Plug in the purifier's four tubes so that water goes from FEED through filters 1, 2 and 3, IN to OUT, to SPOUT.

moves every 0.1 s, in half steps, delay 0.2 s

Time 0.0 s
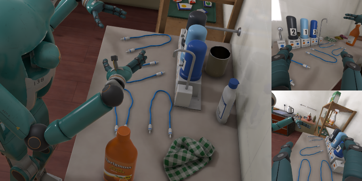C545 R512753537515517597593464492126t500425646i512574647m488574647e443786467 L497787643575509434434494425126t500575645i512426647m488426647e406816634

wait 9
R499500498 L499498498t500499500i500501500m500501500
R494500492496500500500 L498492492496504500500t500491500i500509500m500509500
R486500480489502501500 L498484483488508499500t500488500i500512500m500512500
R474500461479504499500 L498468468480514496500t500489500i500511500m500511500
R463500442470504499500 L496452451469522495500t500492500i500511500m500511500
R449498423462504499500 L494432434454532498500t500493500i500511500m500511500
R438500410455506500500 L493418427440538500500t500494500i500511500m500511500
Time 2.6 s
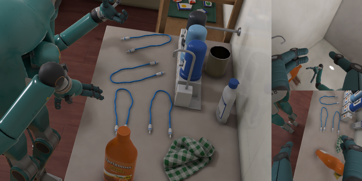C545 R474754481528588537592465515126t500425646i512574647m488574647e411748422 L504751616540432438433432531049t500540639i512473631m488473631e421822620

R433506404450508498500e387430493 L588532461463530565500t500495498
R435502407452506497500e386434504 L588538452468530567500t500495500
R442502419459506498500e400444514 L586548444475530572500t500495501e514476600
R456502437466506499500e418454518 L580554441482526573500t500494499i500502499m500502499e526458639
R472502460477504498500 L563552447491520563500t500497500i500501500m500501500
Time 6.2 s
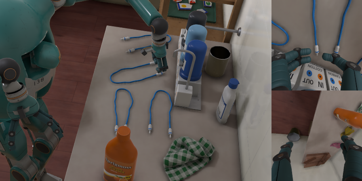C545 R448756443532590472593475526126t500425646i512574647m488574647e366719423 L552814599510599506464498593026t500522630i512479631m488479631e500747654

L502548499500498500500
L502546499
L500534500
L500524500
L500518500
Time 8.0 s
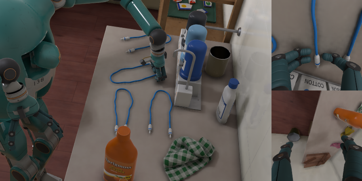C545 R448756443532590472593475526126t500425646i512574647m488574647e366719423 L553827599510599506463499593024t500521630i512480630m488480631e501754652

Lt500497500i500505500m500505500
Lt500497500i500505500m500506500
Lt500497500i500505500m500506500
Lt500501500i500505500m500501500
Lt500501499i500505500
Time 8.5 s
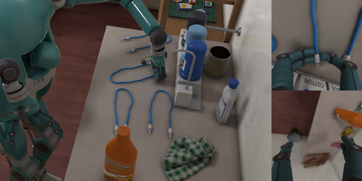C545 R448756443532590472593475526126t500425646i512574647m488574647e366719423 L553827599510599506463498593010t500515630i512488631m488488631e501754652

L500502500i500506499m500499499
Li500506499
Li500506500
Li500505500
Lt500498500i500503500
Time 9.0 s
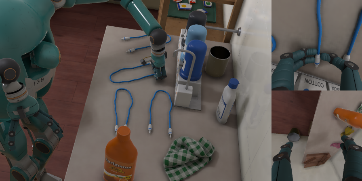C545 R448756443532590472593475526126t500425646i512574647m488574647e366719423 L553827599510599506463498593009t500517630i512493631m488489631e501754652

Lt500492496i500504496m500505497
Lt500486493i500509494m500510495
L500500500t500483489i500512491m500514492
L500492500t500487493i500510494m500511495
L500480500t500489494i500509495m500510495
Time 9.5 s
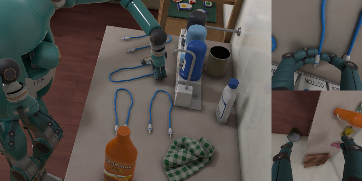C545 R448756443532590472593475526126t500425646i512574647m488574647e366719423 L553827599510599506463498593005t500514629i512496630m488489630e501754652

L499462494497504499500
L499450485496512500500
L498456468491530500500
L500472451487542502500
L517486454487538502500
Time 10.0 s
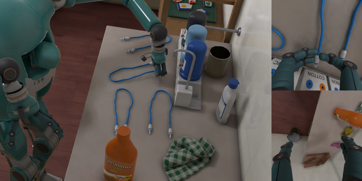C545 R448756443532590472593475526126t500425646i512574647m488574647e366719423 L553820597511599504466500594004t500514629i512496631m488489631e501751653

L534494465491526500500
L535498481496514500500
L525498492
L513500500
hold
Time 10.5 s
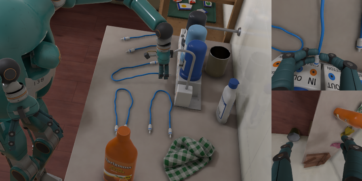C545 R448756443532590472593475526126t500425646i512574647m488574647e366719423 L558816587510599492494508599004t500514629i512496631m488489631e504752648

hold
hold
hold
hold
L507500501500506500500
L515498504500512500500
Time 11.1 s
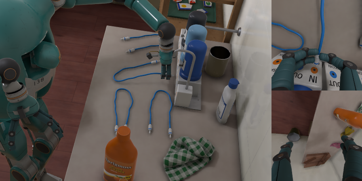C545 R448756443532590472593475526126t500425646i512574647m488574647e366719423 L559816587510599492494508599004t500514629i512496631m488489631e504752647

L519498502500510500500
L518500500500506500500
L516500497
L517500498
L519500497
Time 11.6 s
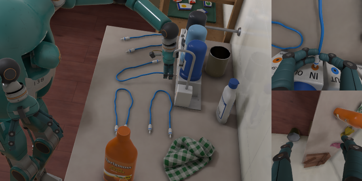C545 R448756443532590472593475526126t500425646i512574647m488574647e366719423 L563816588509599492500508600004t500513629i512496631m488489631e505752645

L521498497t500487492i500511493m500512493
L519500497t500485491i500512492m500513492
L521498498t500484490i500513492m500514492
L520498499
hold
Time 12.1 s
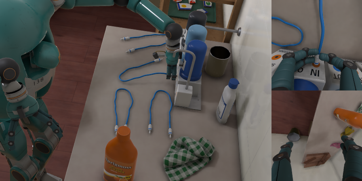C545 R448756443532590472593475526126t500425646i512574647m488574647e366719423 L566816587508599492501508600004t500514629i512497630m488489631e507753642

hold
Lm500515491
hold
hold
L507498501
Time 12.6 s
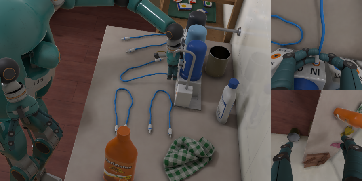C545 R448756443532590472593475526126t500425646i512574647m488574647e366719423 L567816587509599492501508600003t500514629i512497631m488489631e507753641

L503500501
L500500500
L498500501
hold
Lt500485491i500512492m500514492
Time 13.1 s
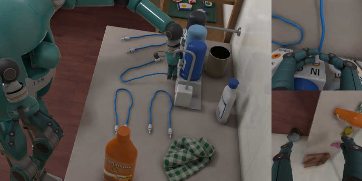C545 R448756443532590472593475526126t500425646i512574647m488574647e366719423 L567816587509599492501508600003t500513629i512497631m488489631e507753642

Lt500488493i500509494m500511494
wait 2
L502500499t500492495i500504496m500507495
Lt500500498i500493499m500499498
Lt500505500i500486500m500493499
Lt500506501i500486500m500492500
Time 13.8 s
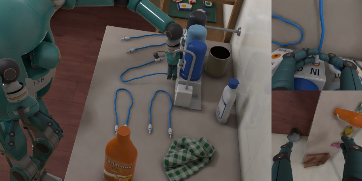C545 R448756443532590472593475526126t500425646i512574647m488574647e366719423 L567816587509599492501508600004t500514629i512496631m488489632e507753642

Lt500506501m500493500
Lt500503500i500496500m500497500
Lt500501500
hold
hold
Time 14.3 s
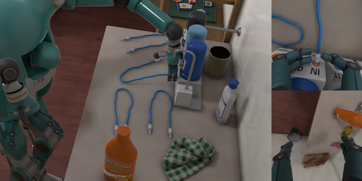C545 R448756443532590472593475526126t500425646i512574647m488574647e366719423 L567816587509599492501508600022t500520629i512481631m488481631e507753642

hold
L496490502t500502500i500498500m500498500
L489476505500498500500
L480460519501494497500e487468533
L471452536503490492500
L461460570505480484500
L455478598506472481500
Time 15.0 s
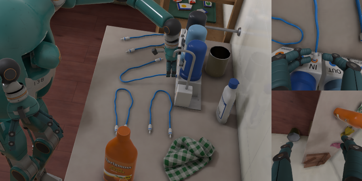C545 R448756443532590472593475526126t500425646i512574647m488574647e366719423 L564810590511599492498508600025t500522630i512479631m488479631e505750645

L459498611505466493500
L471512612506466508500
L484530590505472515500
L492542562505480515500
L496542533503490510500
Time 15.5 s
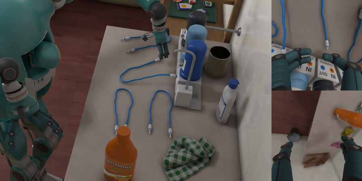C545 R448756443532590472593475526126t500425646i512574647m488574647e366719423 L555808616517599503472502596026t500522630i512479631m488479631e492739664

L498530510502496504500
L498516501
L500506500
hold
hold
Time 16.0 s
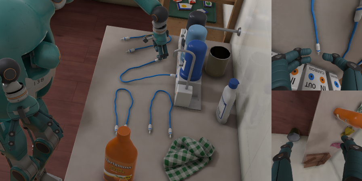C545 R448756443532590472593475526126t500425646i512574647m488574647e366719423 L554816623511599506465498594026t500522630i512479631m488479631e491741665

L499506498
L496516500500498500500
L491532500500494500500
L490540498500492500500
L493540499
L496532500500498500500
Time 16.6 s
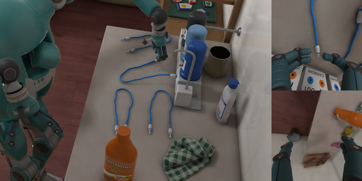C545 R448756443532590472593475526126t500425646i512574647m488574647e366719423 L553819623511599506463498593026t500522630i512479631m488479631e491743665

L498522501
L500516500
L500508500
hold
hold
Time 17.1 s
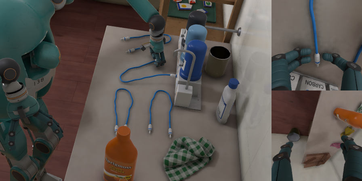C545 R448756443532590472593475526126t500425646i512574647m488574647e366719423 L552827622511599506461498592026t500522630i512479631m488479631e492746665

L500502500t500494500i500505500m500505500
hold
Li500505500m500505500
Lt500497500i500504501m500505500
Lt500498500i500504501m500505500
Lt500497500i500504501m500505500
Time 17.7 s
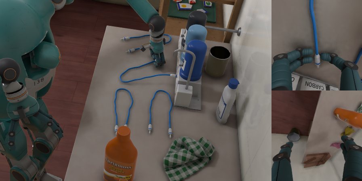C545 R448756443532590472593475526126t500425646i512574647m488574647e366719423 L552827622511599506461498592016t500517630i512484630m488483631e492747664

Lt500496500i500505500m500505500
Lt500499500i500505500m500505500
Lt500501499i500505500m500500499
Li500505500m500499499
L501502502i500506499
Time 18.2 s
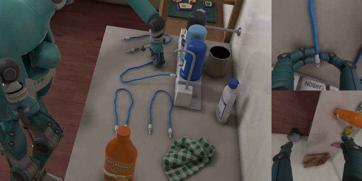C545 R448756443532590472593475526126t500425646i512574647m488574647e366719423 L552827622511599506461498592008t500514630i512489631m488489631e492747664

Li500505500
Li500505500
Li500505500
Lt500498500i500503500
Lt500492497i500504497m500505498
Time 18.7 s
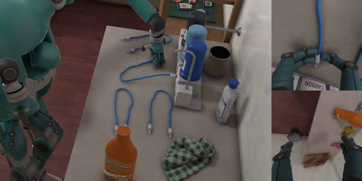C545 R448756443532590472593475526126t500425646i512574647m488574647e366719423 L552827622511599506461498592008t500516630i512495631m488488630e492747664

Lt500486493i500509494m500510495
L500500500t500483489i500513491m500513493
L500492500t500485491i500512493
L500480500t500489493i500509494m500510495
L502460504500504500500t500492496i500507496m500507497
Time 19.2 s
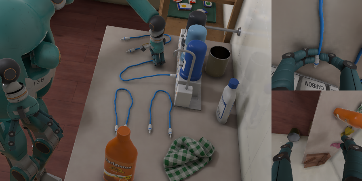C545 R448756443532590472593475526126t500425646i512574647m488574647e366719423 L552827622510599506461498592004t500513629i512496631m488489630e492747664

L505450511498514501500
L516458523498532501500i500507496
L525472532498546501500
L537486526499540503500
L547492515498526501500
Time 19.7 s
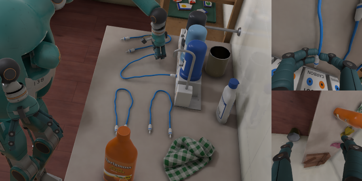C545 R448756443532590472593475526126t500425646i512574647m488574647e366719423 L553818625511599504472499596004t500513630i512496631m488489631e490741666

L542498504498514501500
L527500500
L513500498
hold
hold
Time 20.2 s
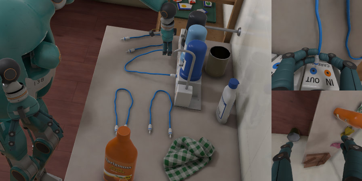C545 R448756443532590472593475526126t500425646i512574647m488574647e366719423 L563816628510600500493500600004t500513630i512496631m488489631e493744663

hold
L507500501501506502500
L514500502501514502500
L518500500501514502500e513500485
L517498498
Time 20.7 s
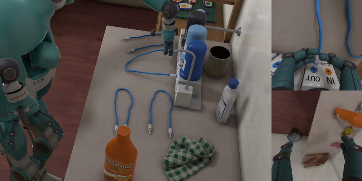C545 R448756443532590472593475526126t500425646i512574647m488574647e366719423 L564816628510600501495500600004t500513630i512496631m488489631e494744662

L517498498500502500500
L517502498
L519500497
L521498498t500491495i500508496m500508496
L519500497t500489494i500509495m500509495
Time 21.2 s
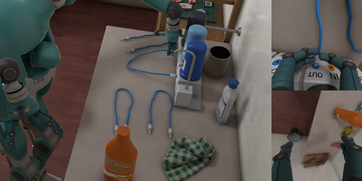C545 R448756443532590472593475526126t500425646i512574647m488574647e366719423 L569816628509600500501500600004t500513630i512496631m488489631e497745659

L521498497t500488493i500510494m500511494
L519498497t500486491i500511493m500512493
Lt500485490i500512492m500513492
Lt500484489i500513491m500514491
hold
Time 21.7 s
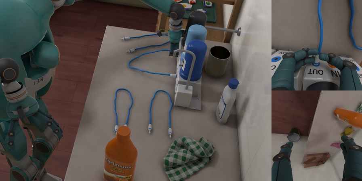C545 R448756443532590472593475526126t500425646i512574647m488574647e366719423 L571816628508600500501499600003t500513630i512497631m488489631e499747656

hold
L508498498
L503500501
L500500500
L498500501
hold
Lt500485490i500512492m500513492
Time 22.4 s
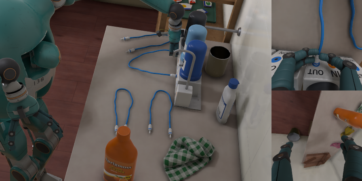C545 R448756443532590472593475526126t500425646i512574647m488574647e366719423 L571816628509600500501500600003t500513630i512497630m488489631e498746657

Lt500489493i500509494m500510494
Lt500492495i500506496m500508496
hold
L502500499t500495497i500501498m500504497
Lt500502499i500492500m500498499
Lt500506500i500487500m500493499
Lt500506500i500487500m500493500
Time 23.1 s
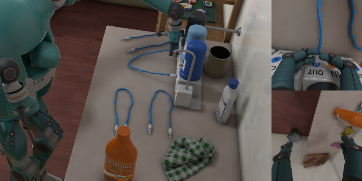C545 R448756443532590472593475526126t500425646i512574647m488574647e366719423 L571816628509600500501500600005t500513630i512495631m488489631e498746657

Lt500505500i500491500m500494500
L498500501t500502500i500496500m500497500
Li500499500m500499500
hold
hold
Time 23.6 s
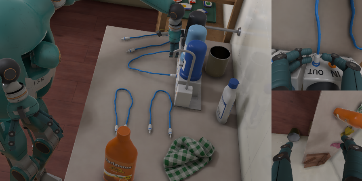C545 R448756443532590472593475526126t500425646i512574647m488574647e366719423 L571816628509600500501500600022t500520629i512481631m488481631e498746657

hold
L496488500t500502500i500498500m500498500
L490476503500496500500
L479462508499480494500
L466458512497460486500
L458464518497444479500
L457478521494436478500
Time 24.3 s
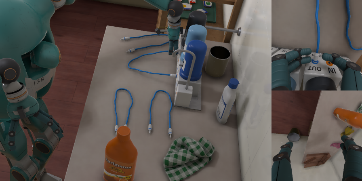C545 R448756443532590472593475526126t500425646i512574647m488574647e366719423 L569812629511599501495500600025t500522629i512480631m488479631e496743660

L460490522490432476500
L462494523486430476500
L460496524483428479500
L460496524482428482500
L460496524479430484500
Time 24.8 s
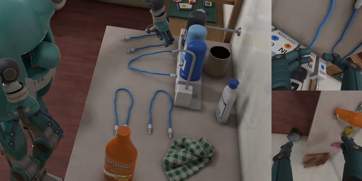C545 R448756443532590472593475526126t500425646i512574647m488574647e366719423 L558806635530595506442513581025t500522629i512479631m488479631e482730672

L460498524477430485500
L460498524476428487500
L462500523474430493500
L461500526473430495500
L461500526473428495500
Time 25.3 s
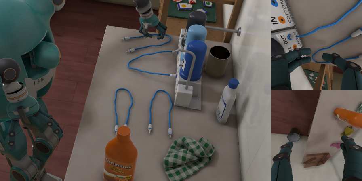C545 R448756443532590472593475526126t500425646i512574647m488574647e366719423 L548805641538592511410534525025t500522629i512479631m488479631e473718675

L463500525474428497500
L463502525475430499500
L463504525475430503500
L463506525474430506500
L465506524475430508500
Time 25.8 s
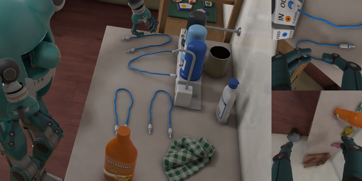C545 R448756443532590472593475526126t500425646i512574647m488574647e366719423 L538805648534593513417536457025t500522629i512479631m488479631e466709675

L465508524475430512500
L468510525478432518500
L468512525480432523500
L469514524482434527500
L469520524485434528500
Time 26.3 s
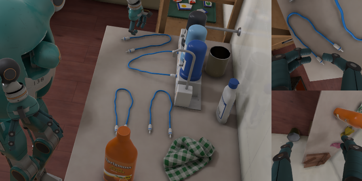C545 R448756443532590472593475526126t500425646i512574647m488574647e366719423 L528807654517598508460514409025t500522629i512479631m488479631e463704674

L470532521486438527500
L473540518492446524500
L483538511496468515500
L494530505499488507500
L500516500
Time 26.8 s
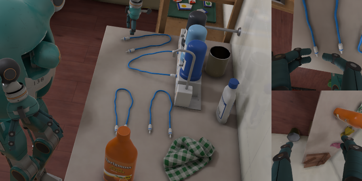C545 R448756443532590472593475526126t500425646i512574647m488574647e366719423 L519814660491600497516498401025t500522629i512479631m488479631e467710675

L500506500
hold
hold
L500510500
L500522500500498500500
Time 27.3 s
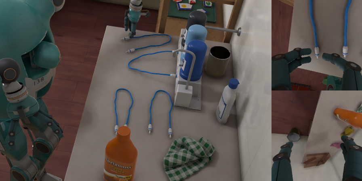C545 R448756443532590472593475526126t500425646i512574647m488574647e366719423 L518818661488599496521498402025t500522629i512479631m488479631e468713676

L501532502500496500500
L501536502500496500500
L498530501
L499522498
L500510500
